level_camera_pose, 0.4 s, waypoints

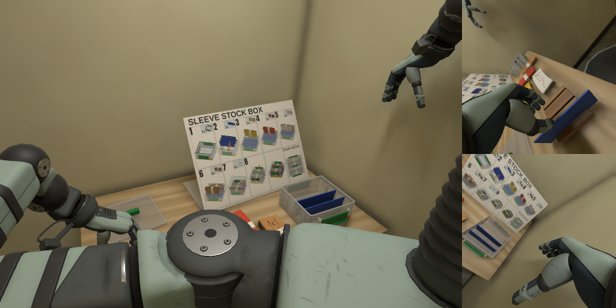R 410 200 638, 13 98 -15, -25 18 95, 81, tips 13 -10 103, 18 89 104, 3 90 105, -11 90 102. L -217 479 421, 3 100 -2, -92 2 -39, 28, tips 13 -19 105, 18 -60 106, 3 -60 105, -11 -60 102. Base. Camera 584, 1 49 87, 100 -3 0
R602550409513598485475518595081t500500500i500500500m500500500r500500500 L446620355503600498408502461028t500500500i500500500m500500500r500500500 B500500500

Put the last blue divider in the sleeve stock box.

R602550410 L444622354500600500406500467028i500499500
